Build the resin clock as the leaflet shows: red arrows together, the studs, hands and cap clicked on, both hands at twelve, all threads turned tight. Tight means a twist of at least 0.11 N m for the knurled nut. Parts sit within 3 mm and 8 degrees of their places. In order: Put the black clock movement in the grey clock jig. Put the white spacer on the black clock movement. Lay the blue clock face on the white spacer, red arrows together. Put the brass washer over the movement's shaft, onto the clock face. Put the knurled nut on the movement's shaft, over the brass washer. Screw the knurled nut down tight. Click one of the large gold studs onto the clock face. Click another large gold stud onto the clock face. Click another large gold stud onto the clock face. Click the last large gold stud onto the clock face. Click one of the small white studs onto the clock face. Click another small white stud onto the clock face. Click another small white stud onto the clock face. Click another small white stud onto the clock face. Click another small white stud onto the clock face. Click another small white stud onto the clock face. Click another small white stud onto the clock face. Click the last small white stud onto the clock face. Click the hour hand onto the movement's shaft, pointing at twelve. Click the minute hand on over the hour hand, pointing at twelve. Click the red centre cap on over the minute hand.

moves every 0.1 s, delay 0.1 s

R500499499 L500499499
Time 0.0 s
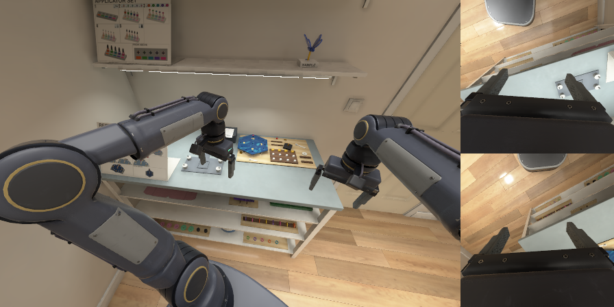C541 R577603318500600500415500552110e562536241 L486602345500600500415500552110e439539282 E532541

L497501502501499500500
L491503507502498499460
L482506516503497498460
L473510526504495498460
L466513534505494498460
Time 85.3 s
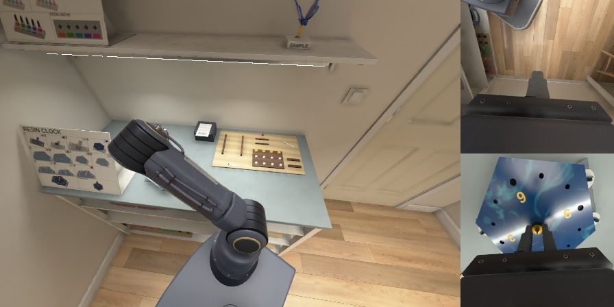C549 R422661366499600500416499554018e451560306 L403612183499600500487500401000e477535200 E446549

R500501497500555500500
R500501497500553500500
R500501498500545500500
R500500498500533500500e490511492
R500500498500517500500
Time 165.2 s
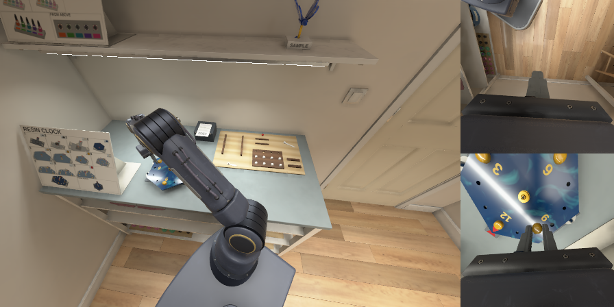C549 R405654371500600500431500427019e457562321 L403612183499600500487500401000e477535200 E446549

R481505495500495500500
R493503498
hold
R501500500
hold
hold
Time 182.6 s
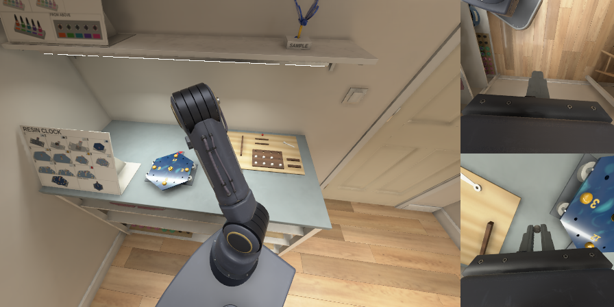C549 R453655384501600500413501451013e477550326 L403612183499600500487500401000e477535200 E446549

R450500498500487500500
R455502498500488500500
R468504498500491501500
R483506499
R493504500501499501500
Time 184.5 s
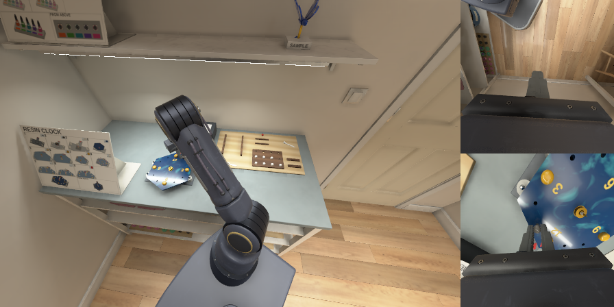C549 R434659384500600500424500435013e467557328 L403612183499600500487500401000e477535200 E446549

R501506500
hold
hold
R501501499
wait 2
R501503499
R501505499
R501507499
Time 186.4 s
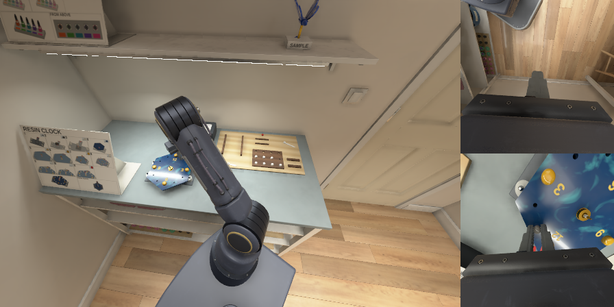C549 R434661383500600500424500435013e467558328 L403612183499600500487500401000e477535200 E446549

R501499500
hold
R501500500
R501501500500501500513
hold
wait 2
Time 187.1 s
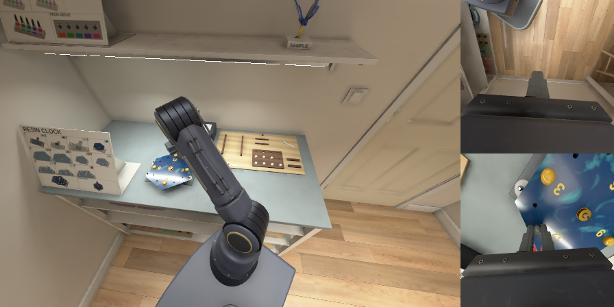C549 R434662383500600500423500436013e467558328 L403612183499600500487500401000e477535200 E446549

hold
hold
R501498499
R501493499
R503488499
R513483500500503500500
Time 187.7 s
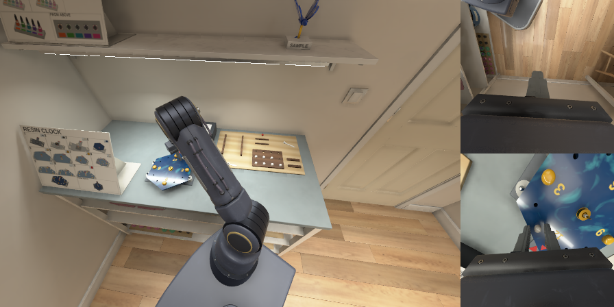C549 R434661383500600500423500436026e467558328 L403612183499600500487500401000e477535200 E446549

R525482501500507500500
R539488501500511500500e517486495
R549495501500514500500
R555499502500515500500
R557500502500515499500
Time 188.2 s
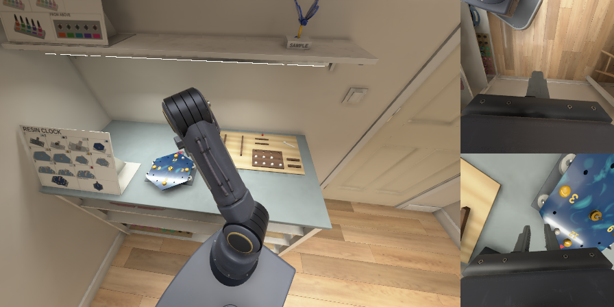C549 R449654384500600500415500448026e476551326 L403612183499600500487500401000e477535200 E446549

R556500502500515499500
R555500502500516500500
R556500501500516500500
R557500501500516500500
R557500501500515500500
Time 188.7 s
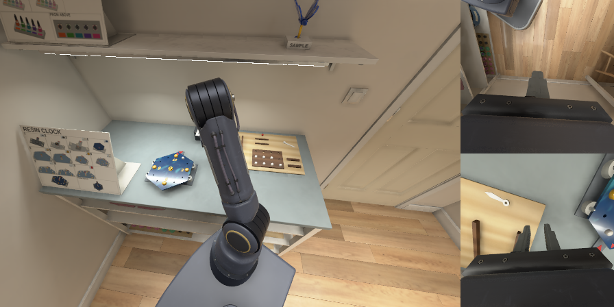C549 R482655386500600500403500478026e491545327 L403612183499600500487500401000e477535200 E446549

R556500502500515500500
R556499502500516499500
R557499501500516499500e513502507
R557500501500516500500
R556500502500516500500
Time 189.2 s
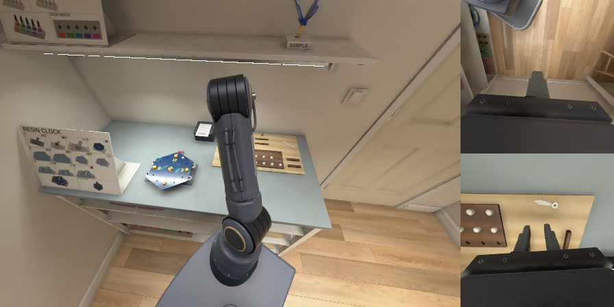C549 R509655387500600499400500504026e499545329 L403612183499600500487500401000e477535200 E446549

R556500502500516500500
R556500502500515499500
R555500502500515499500
R555499501500515500500
R548499501501513500500
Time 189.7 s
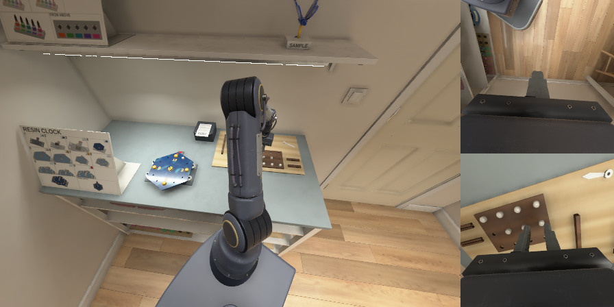C549 R539655389500600499405500532026e507549336 L403612183499600500487500401000e477535200 E446549

R538500501501511499500
R523500500500507499500
R510499499500503500500
hold
R500499499
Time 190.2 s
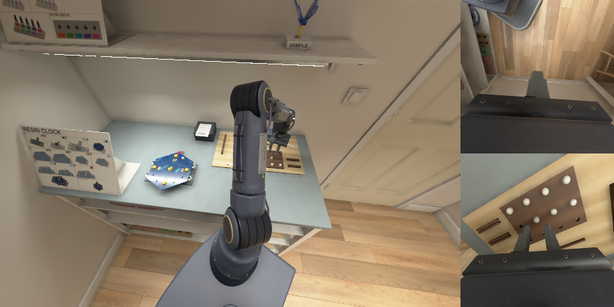C549 R556656389500600499412500548026e512554341 L403612183499600500487500401000e477535200 E446549

hold
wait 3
R499499499
hold
R499499500
hold
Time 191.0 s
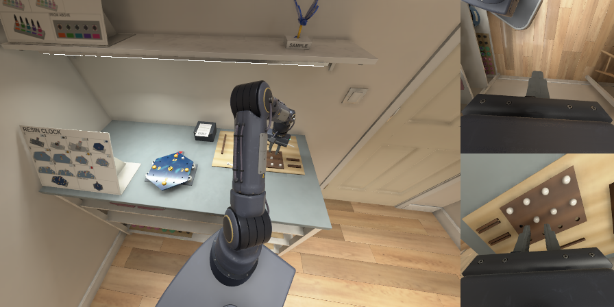C549 R556656390500600500412500548026e512553341 L403612183499600500487500401000e477535200 E446549

hold
R500506498
R500513498
R500518498500501500500
R500519498
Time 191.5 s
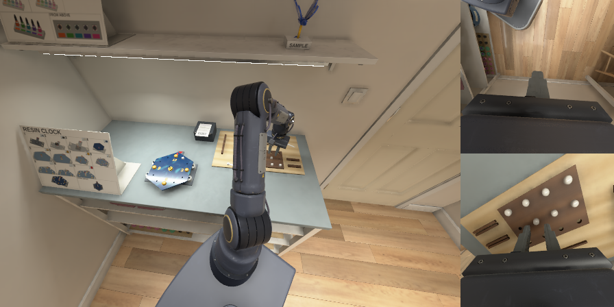C549 R556659389500600499412500548026e512555343 L403612183499600500487500401000e477535200 E446549

R499518498
R500514499501500500500
R500508499
R500502499
R500500499
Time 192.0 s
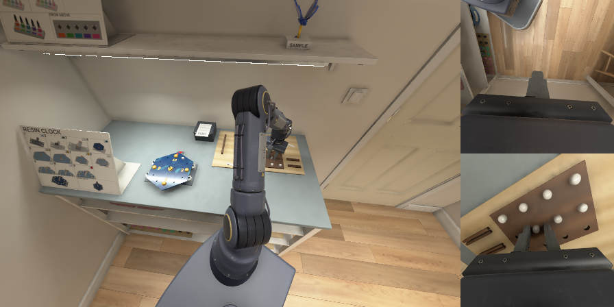C549 R556667389500600500412500548026e513559346 L403612183499600500487500401000e477535200 E446549

R500499499500500500474
R500499499
hold
hold
hold
hold
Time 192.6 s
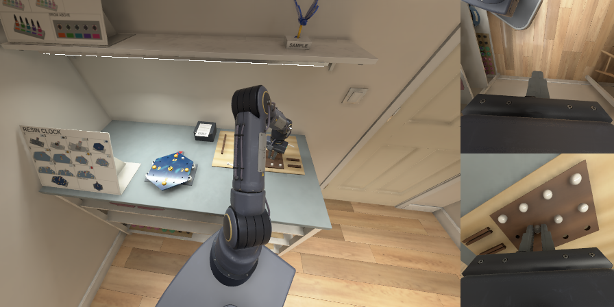C549 R556667389500600500412500548013e513559347 L403612183499600500487500401000e477535200 E446549

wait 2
R499493499
R498485499
R493477498500498500500e493488488
R486473497500496500500
R471479496500492500500
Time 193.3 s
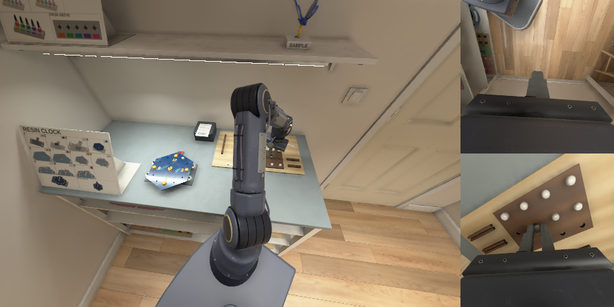C549 R555662389500600500412500547013e512556344 L403612183499600500487500401000e477535200 E446549

R458489495500487500500
R449496494500484500500
R445497493500484500500
R445498493500484500500
R445499493500484500500
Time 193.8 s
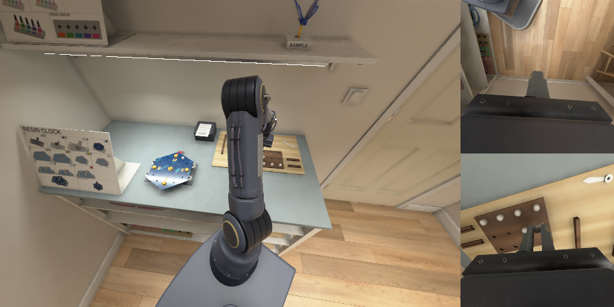C549 R533656386500600500403500526013e506546333 L403612183499600500487500401000e477535200 E446549

R445499493500484500500
R445499493500483500500
R445499493500483500500
R445499493499484501500e480499493
R444498494499484501500
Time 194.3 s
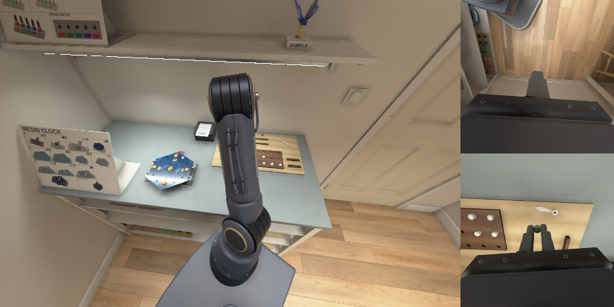C549 R503655383501600500400501495013e499543326 L403612183499600500487500401000e477535200 E446549

R445498494500484500500
R445499493500483500500
R445499493500483501500
R444499493500483501500
R446499493500484500500
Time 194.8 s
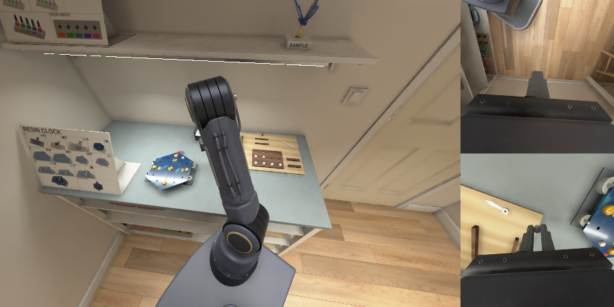C549 R473655380500600500406500465013e487544323 L403612183499600500487500401000e477535200 E446549

R446499494500484500500
R448499494500484501500
R455502494500486501500
R467505495500490500500
R481505497500495500500
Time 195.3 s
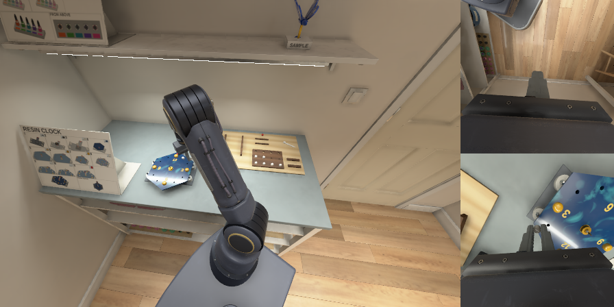C549 R445655376501600500420500439013e476549323 L403612183499600500487500401000e477535200 E446549

R492503499500498501500
hold
R501500500
hold
hold
